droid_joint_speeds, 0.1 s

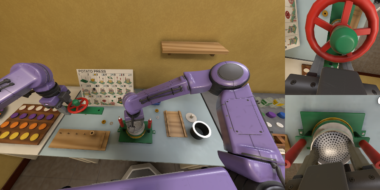R joints 113 15 65 112 -53 -77 107, 379 9 130, 0 0 -100, 5 -100 0, 72. L joints 118 76 77 117 -35 -124 -15, 428 328 264, 0 0 -100, -99 15 0, 35. Torso joints 756. Base. Head -6 49. Camera 129 -7 669, 66 -7 -75, -11 -99 0

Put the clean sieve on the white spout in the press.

[-0.01, 0.00, 0.00, -0.01, 0.00, -0.01, 0.00, 0.20, 0.00, 0.00, 0.00, 0.00, 0.00, 0.00, -0.01, 1.00, 0.000, 0.000, 0.000, 0.00, 0.00, 0.00]
